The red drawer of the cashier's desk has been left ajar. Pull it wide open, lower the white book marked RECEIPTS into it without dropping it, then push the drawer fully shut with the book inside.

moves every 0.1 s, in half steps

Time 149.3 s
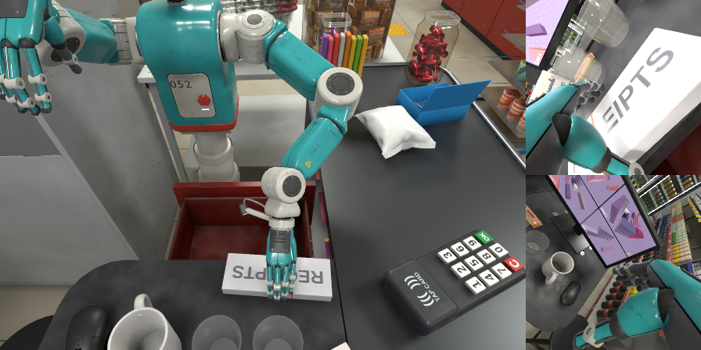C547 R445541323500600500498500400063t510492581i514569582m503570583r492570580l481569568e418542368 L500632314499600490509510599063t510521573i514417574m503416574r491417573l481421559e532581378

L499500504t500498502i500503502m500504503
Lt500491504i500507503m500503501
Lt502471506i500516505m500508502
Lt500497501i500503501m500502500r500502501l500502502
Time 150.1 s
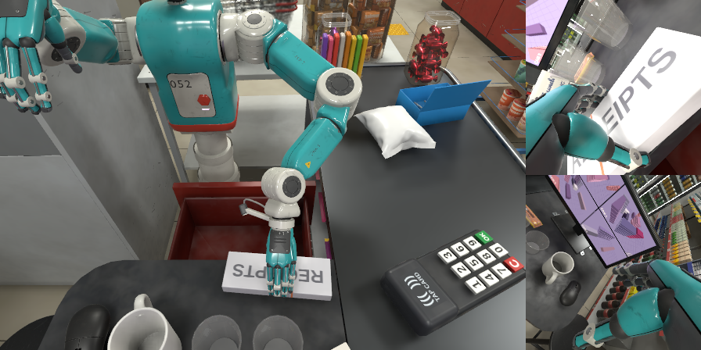C547 R445540323500600500498500400063t510492581i514569582m503570583r492570580l481569568e418542368 L500632314499600491509510599063t510502582i514427579m503426578r491424577l481426564e531582378

Lt506453488i500530502m500514503r500505503l500505503
Lt505453488
L497502503t504453487i499532502m500515503r501512504l500504503
Lr501509502
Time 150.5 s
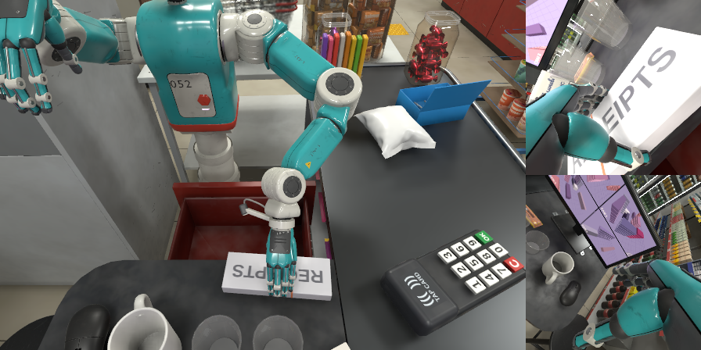C547 R445541323500600500498500400063t510492581i514569582m503570583r492570580l481569568e418542368 L500632314499600491509509599063t511502582i514428579m503427579r492427579l481430567e531581378

hold
hold
Lt504451487r500506502
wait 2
L499482504
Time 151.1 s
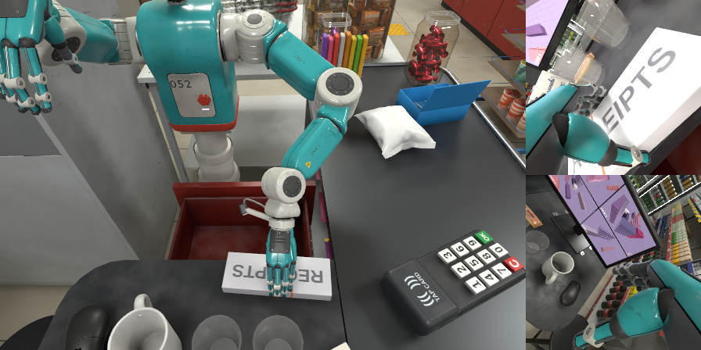C547 R445541323500600500498500400063t510492581i514569582m503570583r492570580l481569568e418542368 L500632314499600490509510599063t511502582i513427579m503427579r491426579l481431567e531581378

L494466509
L481464527498498499500t501452486r501508502
L462474552
L448488570500496500500t499452486i501534501m501515501e503500503
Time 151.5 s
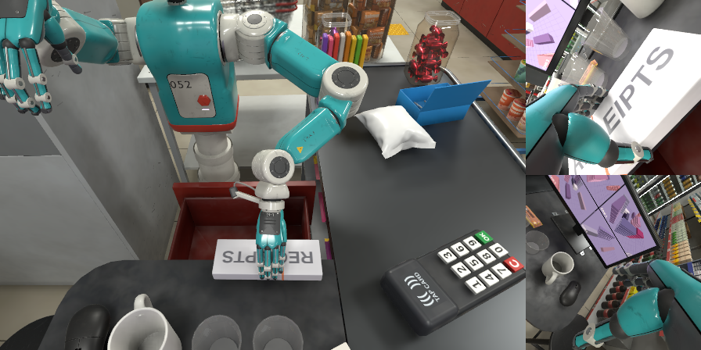C547 R445541323500600500498500400063t510492581i514569582m503570583r492570580l481569568e418542368 L495626321499600490508510599063t514501582i513427579m502427580r491427579l481431567e534580380

L440502579503494499500e496508499
L440506579503494499500e490516494
L445506573500496500500t499452486r502507502e484520491
L459504555500498500500
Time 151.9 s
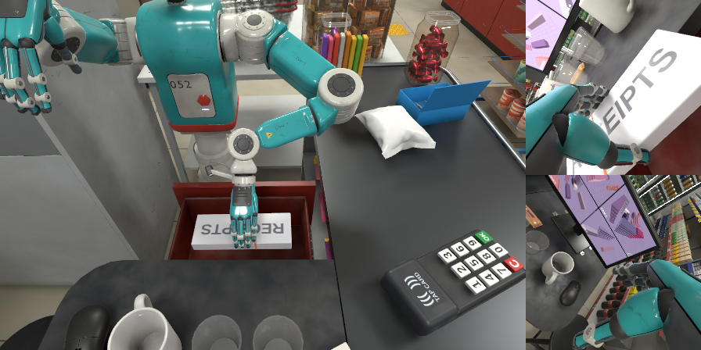C547 R445541323500600500498500400063t510492581i514569582m503570583r492570580l481569568e418542368 L484627336500600491504509599063t512502582i514427579m503427579r492426579l481431567e533582379

L472502536500498500500
L485500520
hold
hold
hold
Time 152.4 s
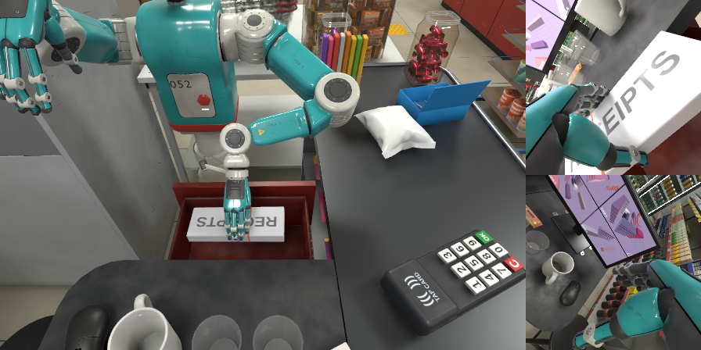C547 R445541323500600500498500400063t510492581i514569582m503570583r492570580l481569568e418542368 L480628340500600491503509600063t509502582i515427580m503427579r492426579l481431567e531584379

L497518503t503452487i499533501r500509502
L497540503
L499562502
L499580502
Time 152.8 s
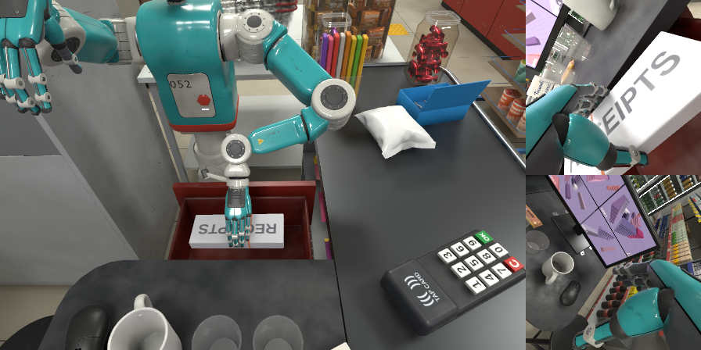C547 R445541323500600500498500400063t510492581i514569582m503570583r492570580l481569568e418542368 L480634340500600491504509600063t509502582i515427580m503427579r492426578l481431567e530588379

L499590504t504452487r500508502e476540501
L499594502e470540501
L500596500e464544503
L500596500e459546505
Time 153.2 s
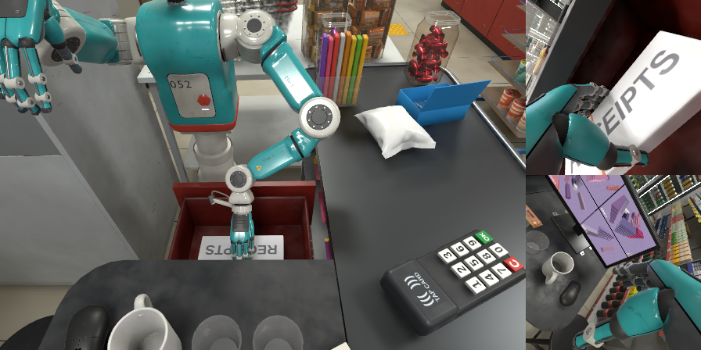C547 R445541323500600500498500400063t510492581i514569582m503570583r492570580l481569568e418542368 L480657340500600491503509600063t510502582i514427580m503427580r492426578l481431567e524597380

L498590499e455544505
L499578497
L499558497
L498536499t504451486m500514501
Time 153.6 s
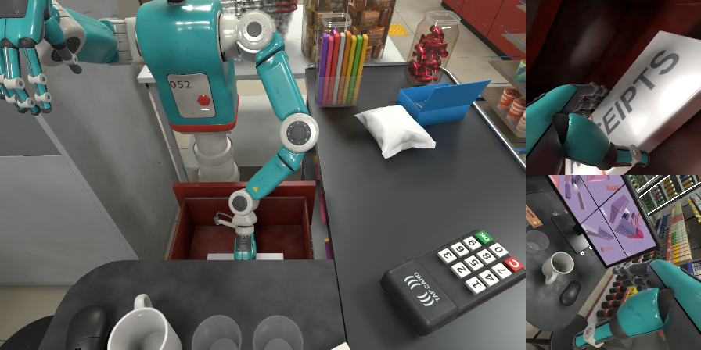C547 R445541323500600500498500400063t510492581i514569582m503570583r492570580l481569568e418542368 L480675339500600491504509600063t510502582i514427580m503427580r492426578l481431567e515606382

L499516502
hold
hold
hold
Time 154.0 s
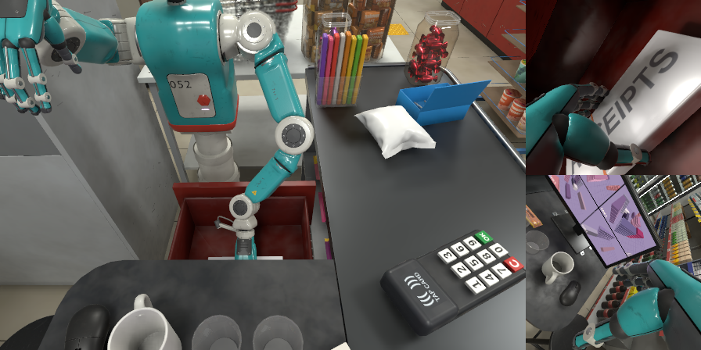C547 R445541323500600500498500400063t510492581i514569582m503570583r492570580l481569568e418542368 L480677339500600491503509600063t511502582i514427579m503427580r492426578l481431567e513607383

L500500500
L498504499
L497508501
L499508502
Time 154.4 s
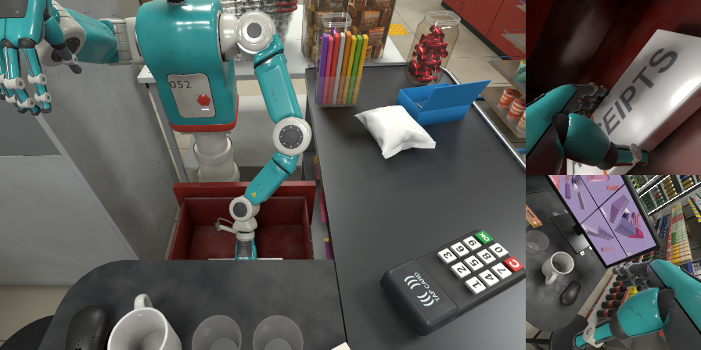C547 R445541323500600500498500400063t510492581i514569582m503570583r492570580l481569568e418542368 L480679339500600491504509600063t511502582i514427579m503427580r492426578l481431567e512608383

L499508502
L499508502
L499496502
hold
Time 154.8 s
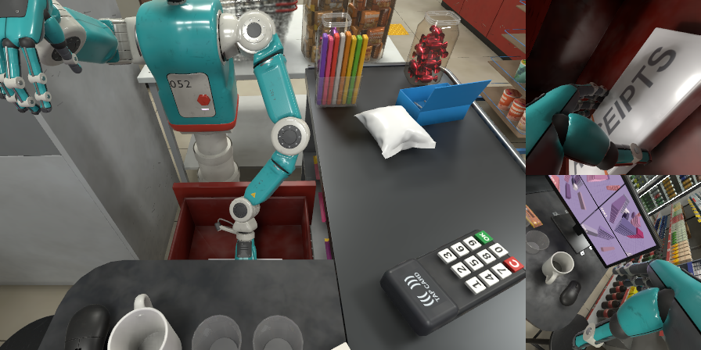C547 R445541323500600500498500400063t510492581i514569582m503570583r492570580l481569568e418542368 L480679339500600491503509600063t512502582i514427579m503427580r492426579l481431567e511608383

hold
Lt501451486i499534501r501507502
hold
hold
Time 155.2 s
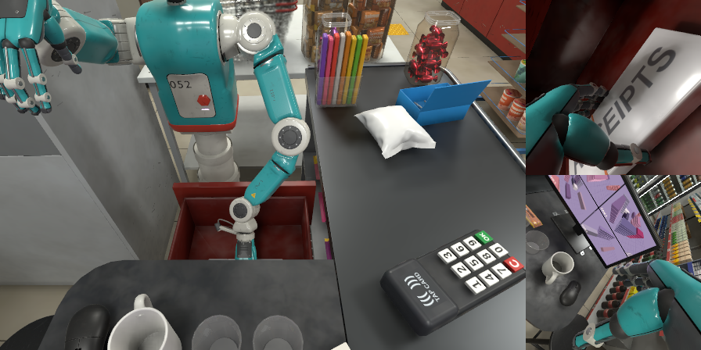C547 R445541323500600500498500400063t510492581i514569582m503570583r492570580l481569568e418542368 L480679338500600491503509600063t511502582i514427579m503427580r492426579l481431567e511608383

Lt500462494i500524503m501510501r501505501
L499498502t499489501i500507502m500503500r500501500
Lt500501500i500498499m500499499r500499499l500499499
Lt501503500i500496498m500496498r500496498l500497498
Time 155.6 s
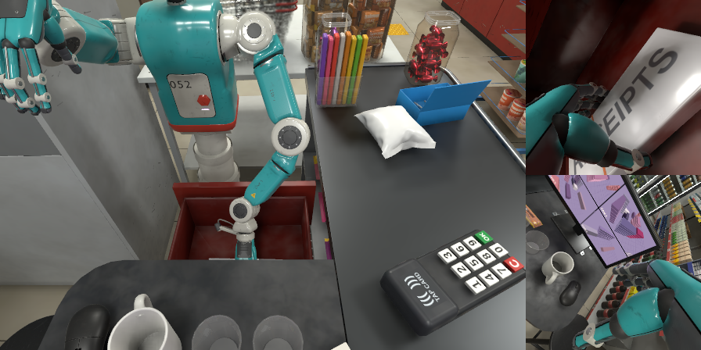C547 R445541323500600500498500400063t510492581i514569582m503570583r492570580l481569568e418542368 L480679338500600491503509600063t511504582i514427579m503426579r492426578l481431567e511609383

Lt501504499i500494496m500494497r500494496l500493495
Lt500513494i500491494m500491495r500493496
Lt500515492i500495497m500495498r500497498
Lt498509495i500500501m500500501l500497497
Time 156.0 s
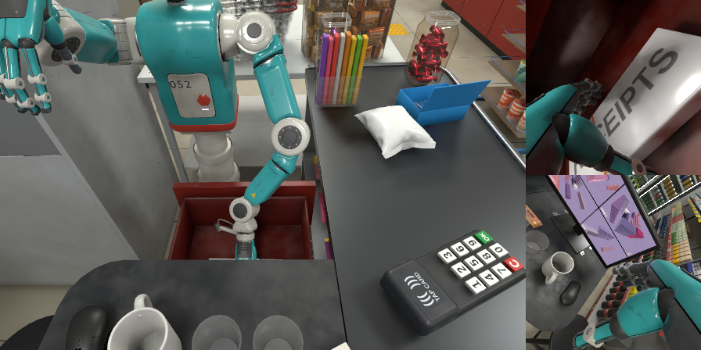C547 R445541323500600500498500400063t510492581i514569582m503570583r492570580l481569568e418542368 L480679338500600491503509600063t511518576i514418574m503418575r492419574l481424563e511608383

Lt499502498
hold
L500494504
L500476504
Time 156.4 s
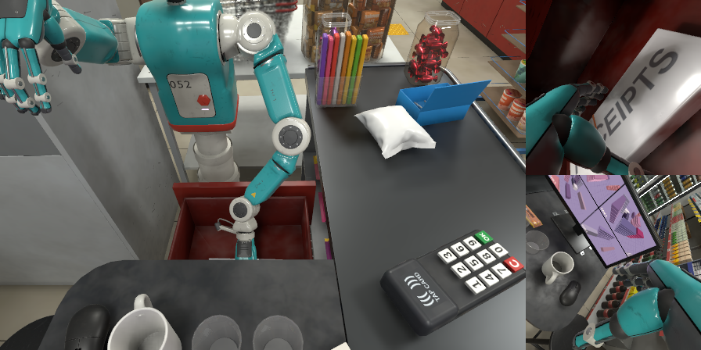C547 R445541323500600500498500400063t510492581i514569582m503570583r492570580l481569568e418542368 L480679339500600491503509600063t510517576i514421577m503421577r492420574l482424562e512608383

L500454504t500498502i500508504m500507504r500507504l500506505
L503438510496500500500t500489506i500513506m500512506r500512506l500515509
L507426516490500503500i500513506m500512505r500512505
L509410521483500504500t500491504i500510503m500512502r500511502l500510505e555464507
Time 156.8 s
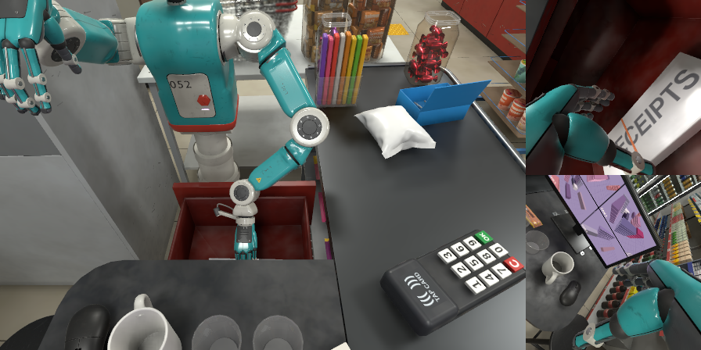C547 R445541323500600500498500400063t510492581i514569582m503570583r492570580l481569568e418542368 L481667340499599487503513599063t510510580i514432582m503431582r492430580l482436570e521603383

L513400527478502506500t500487502i500510501m500512501r500513501l500508502e559460515
L518398535474502505500i500511500m500512500r500513500l500515501e559462526
L523404544474500507500t500489500i500510500m500512500r500512500e555464535
L532422560474500507500t500491500i500510500m500512500r500512500l500510500
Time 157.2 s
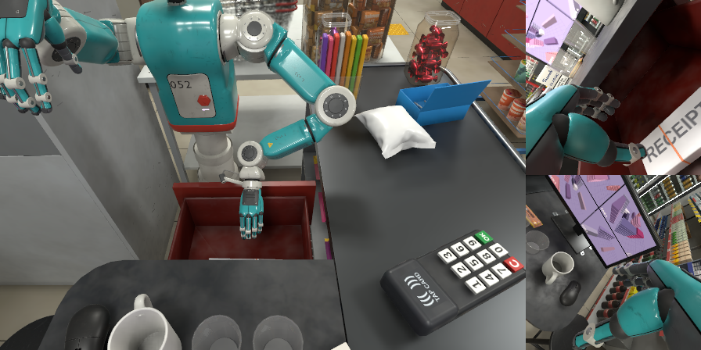C547 R445541323500600500498500400063t510492581i514569582m503570583r492570580l481569568e418542368 L486643348494595468503532595039t510496582i514446583m503447583r492447580l482452572e534595389

L540442577476500506500t500490500i500511500m500512500r500512500l500505500
L546464590478500506500t500490500i500512500m500512500r500512500l500505500
L550484596481500505500t500490500i500508500m500506500r500505500l500505500
L551496598483500506500t500488500i500507500m500505500r500505500
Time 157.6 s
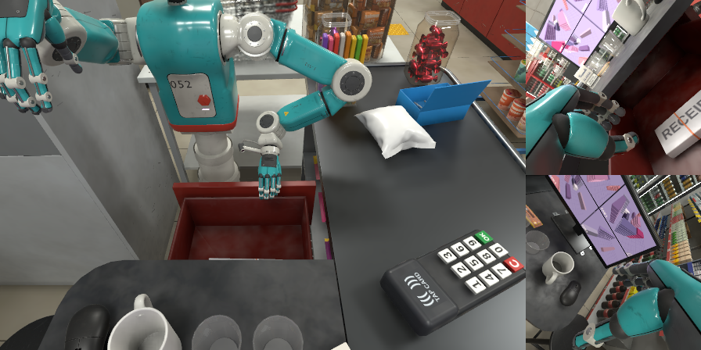C547 R445541323500600500498500400063t510492581i514569582m503570583r492570580l481569568e418542368 L496636367491588453501547588015t510484583i514458583m503459583r492459580l482459572e544588403

L550500600483500506500t500491498i500506498m500504499
L548510599483500506500t503474488i499516493m500509496
L541526590483500504500t500498500i500501500m500501500
L522556563487500499500
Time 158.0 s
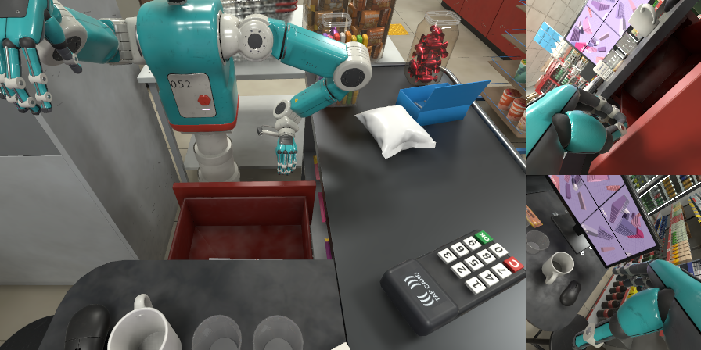C547 R445541323500600500498500400063t510492581i514569582m503570583r492570580l481569568e418542368 L505639384488582444499556583000t510471579i512465581m503465581r492461580l482460572e546585412

L501586535491496494500e463580490
L490600515497494492500t500503501
L484594502499494491500
L485574494499496491500
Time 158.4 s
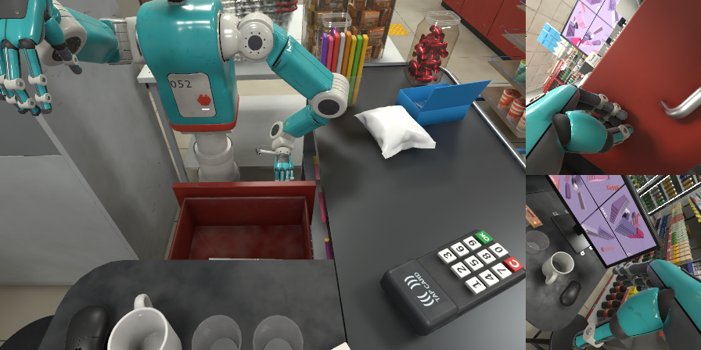C547 R445541323500600500498500400063t510492581i514569582m503570583r492570580l481569568e418542368 L504661388494580440499560580004t510477582i514462583m503462583r492461580l482460572e536602411

L490552487
L495526474501498498500
L497508460
L497500443
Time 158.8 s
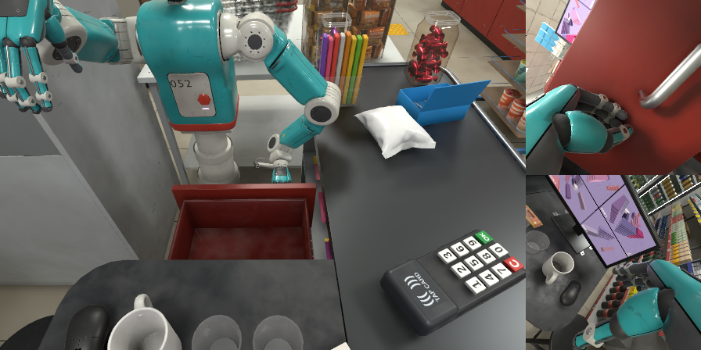C547 R445541323500600500498500400063t510492581i514569582m503570583r492570580l481569568e418542368 L503666383496580440499560580003t510477582i514462583m503466581r492462580l482460572e532607410

L496498423503500499500m499495502
L497498410m499494502
L496498403503500499500m499493502e496490455
L496496402m499493502r500499500e491492453
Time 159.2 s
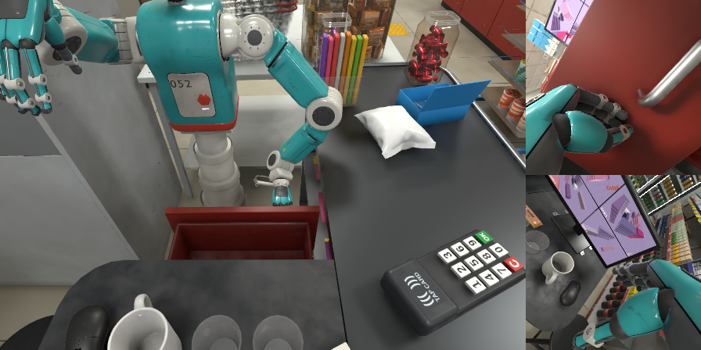C547 R445541323500600500498500400063t510492581i514569582m503570583r492570580l481569568e418542368 L503666363496581441499559581003t510477582i514462583m503465581r492462580l482460572e532605402

L497496400501500498500m499492502e489494457
L496496402503500497500e484496459
L496496402m500491503e478496459
L496496402e471500458
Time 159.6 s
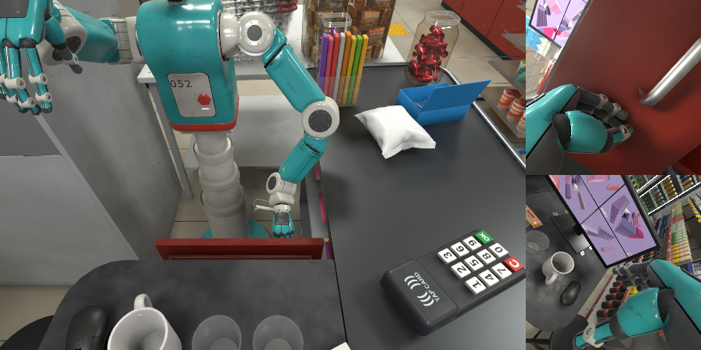C547 R445541323500600500498500400063t510492581i514569582m503570583r492570580l481569568e418542368 L502666341497582443500557582004t510477582i514462583m502463582r492461580l482460572e528604393

L496496403503500499500e466502456
L496496408m500492502
L496496414m500492502
L496496434501500498500m500492502
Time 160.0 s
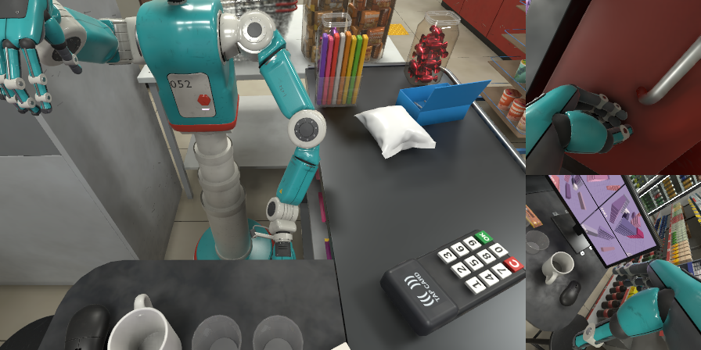C547 R445541323500600500498500400063t510492581i514569582m503570583r492570580l481569568e418542368 L502666322498583444500556583005t510477582i514462583m503462582r492461580l482460572e520605385

L497496458
L499496482
hold
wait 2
Lm499494502
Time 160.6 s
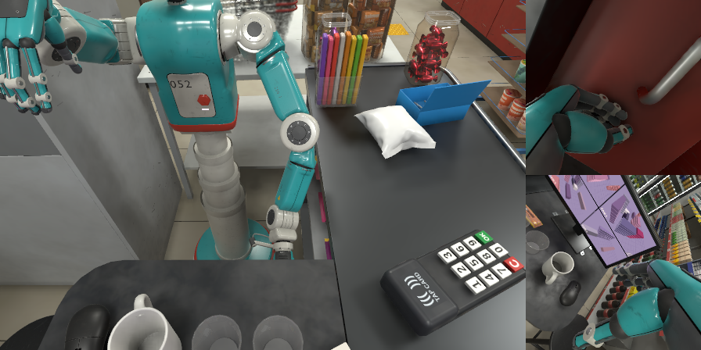C547 R445541323500600500498500400063t510492581i514569582m503570583r492570580l481569568e418542368 L502666318498583444500556583005t510477582i514462583m503461583r492461580l482460572e516606382

L498498499
L499498497
L499498497
L499498497
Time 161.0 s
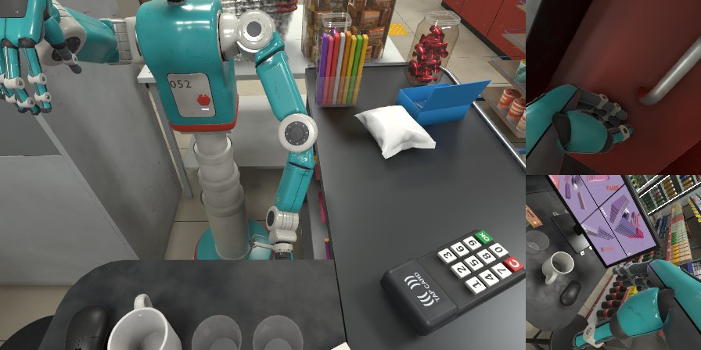C547 R445541323500600500498500400063t510492581i514569582m503570583r492570580l481569568e418542368 L502666317498583444500556583005t510477582i514462583m503461583r492461580l482460572e515606382

L499498497
L499498497
L499498497m500494503
L499498502
